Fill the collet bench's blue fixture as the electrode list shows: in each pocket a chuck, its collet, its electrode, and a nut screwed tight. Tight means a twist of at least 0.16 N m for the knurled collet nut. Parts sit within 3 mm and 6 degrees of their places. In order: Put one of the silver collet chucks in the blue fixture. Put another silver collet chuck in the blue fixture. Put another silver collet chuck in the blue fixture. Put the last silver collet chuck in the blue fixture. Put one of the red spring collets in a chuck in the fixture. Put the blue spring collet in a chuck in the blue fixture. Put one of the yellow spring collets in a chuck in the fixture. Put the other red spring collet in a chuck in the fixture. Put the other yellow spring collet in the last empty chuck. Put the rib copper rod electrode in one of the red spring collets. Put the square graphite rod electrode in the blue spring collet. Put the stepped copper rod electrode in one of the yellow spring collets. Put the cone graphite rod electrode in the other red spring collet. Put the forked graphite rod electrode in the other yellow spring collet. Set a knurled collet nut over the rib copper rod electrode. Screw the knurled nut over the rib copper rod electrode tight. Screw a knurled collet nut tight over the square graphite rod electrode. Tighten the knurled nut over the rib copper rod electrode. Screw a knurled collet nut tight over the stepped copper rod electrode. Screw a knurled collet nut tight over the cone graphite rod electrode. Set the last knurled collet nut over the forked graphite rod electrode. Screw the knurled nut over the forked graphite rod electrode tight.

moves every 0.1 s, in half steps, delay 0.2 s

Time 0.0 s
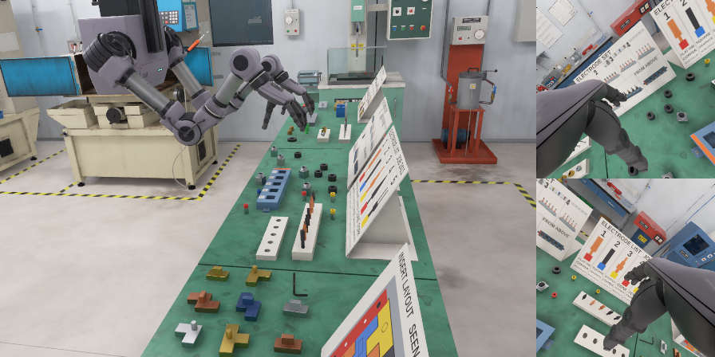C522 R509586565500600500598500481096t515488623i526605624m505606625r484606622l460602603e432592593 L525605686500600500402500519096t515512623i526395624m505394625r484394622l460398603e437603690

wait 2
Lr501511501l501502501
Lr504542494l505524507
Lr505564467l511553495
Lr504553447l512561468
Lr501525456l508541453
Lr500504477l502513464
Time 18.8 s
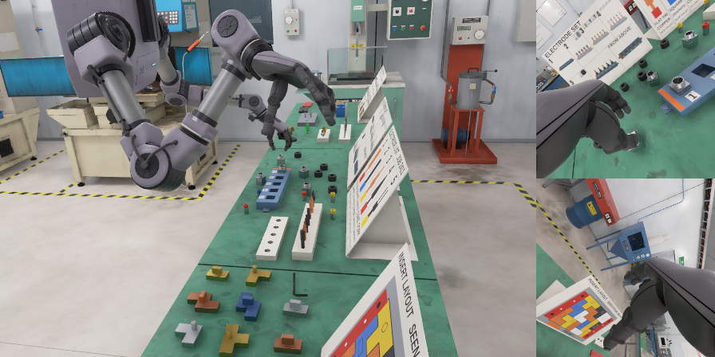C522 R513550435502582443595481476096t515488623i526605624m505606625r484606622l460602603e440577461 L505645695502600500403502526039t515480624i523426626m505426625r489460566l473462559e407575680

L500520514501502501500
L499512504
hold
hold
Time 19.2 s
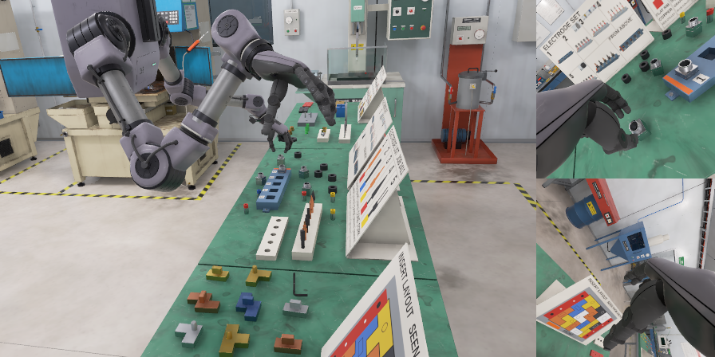C522 R513550435502582442595481476096t515488623i526605624m505606625r484606622l460602603e440577461 L505649699501600500404501527039t515480624i523426626m505426625r489460566l473462559e411576678

hold
hold
L500508500
L501518499499498501500t500499500i500503500m500502500
L503524500t500495500i499506500m500505500
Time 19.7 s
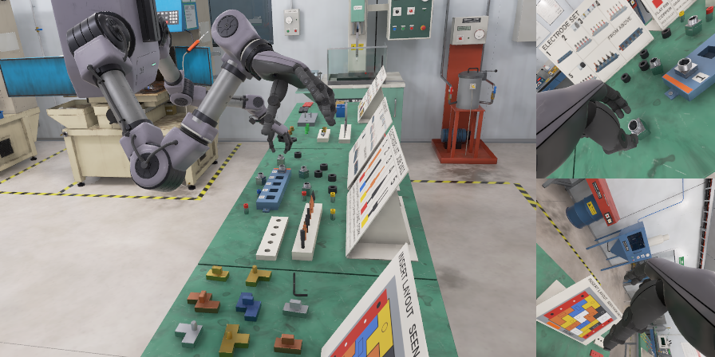C522 R513550435502582442595481476096t515488623i526605624m505606625r484606622l460602603e440577461 L505650699501600500404500527039t515480624i523426626m505426625r489460566l473462559e411576678

L503526500i499506500m500505500
L500520500i499506500m500505500
L500512500t500496500i499506500m500505500
Li499506500m500505500
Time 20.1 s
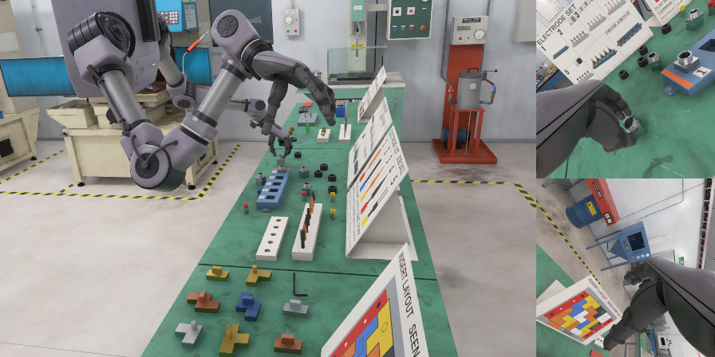C522 R513550435502582442595481476096t515488623i526605624m505606625r484606622l460602603e440577461 L505655699500600500404500527028t515475624i522433626m505431625r489460566l473462559e414579675

Lt500496500i500502499m500505500
Lt500496500m500505500
Lt500496500m500505500
Lt501497499i500504499m500503498
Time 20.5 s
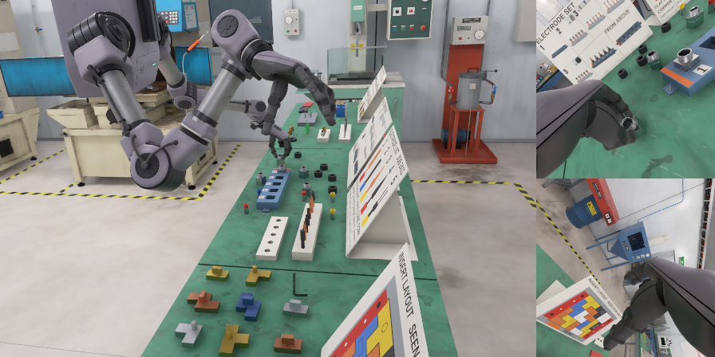C522 R513550435502582442595481476096t515488623i526605624m505606625r484606622l460602603e440577461 L505655699500600500404500527021t515472624i522436625m505436626r489460566l473462559e414579675

Lt501489497i499508499m500506497r500500498l500500498
Lt502481494i499511497m500510495r500500497
Lt502479493i499510497l500500497
Lt502479493i499511496m500511495r500500497
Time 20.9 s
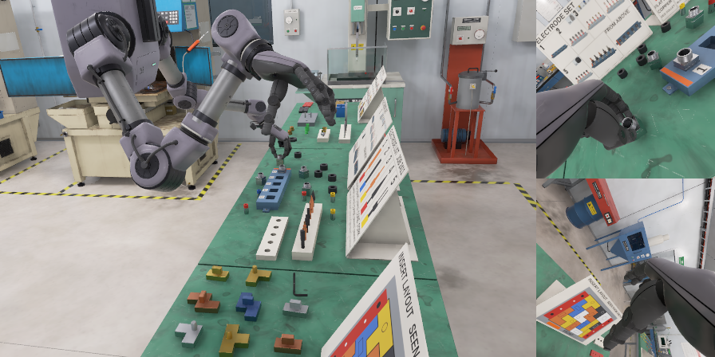C522 R513550435502582442595481476096t515488623i526605624m505606625r484606622l460602603e440577461 L505655699500600500404500527018t515471624i522438625m505437625r489460564l473462558e414579675

Li499511497r500500497l500500498
Ll500500498
Lm500508497r500500497l500500498
L500500500
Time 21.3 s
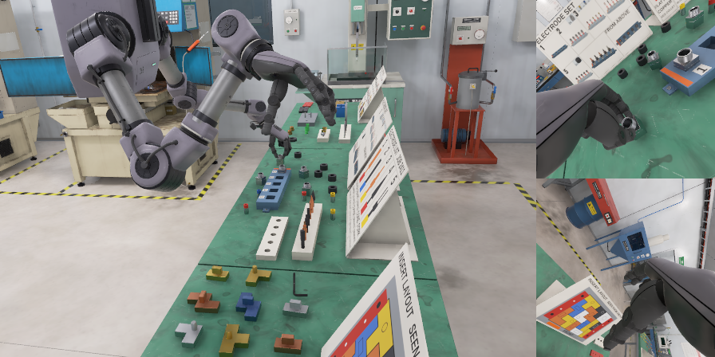C522 R513550435502582442595481476096t515488623i526605624m505606625r484606622l460602603e440577461 L505655699500600500404500527016t514470624i522438625m505439624r489460561l473462555e414579675

L499488499r500499497l500499498
L500472497
L501450490
L500434477500502500500t502487497i499510497m500505499r500499499l500499498
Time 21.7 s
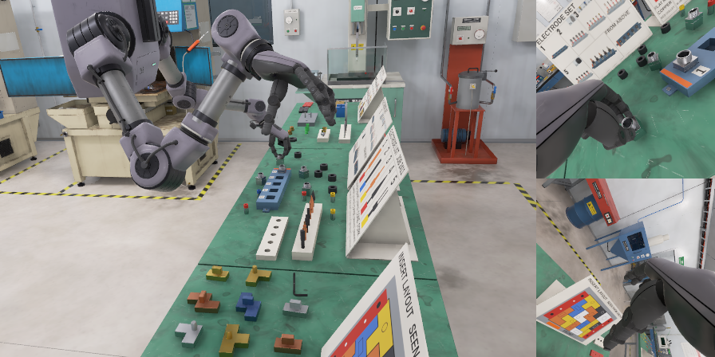C522 R513550435502582442595481476096t515488623i526605624m505606625r484606622l460602603e440577461 L505653698500600500404500527016t514470624i522438626m505439625r488459557l473462553e412578676

L499430451t503485496i499511496m500506498
L499434428500502500500t503483495i499512496m500507497r500499499
L497448409500502500500t503480493m500508496r500499499l500499499
L497462404i499512496m500507497r500499499
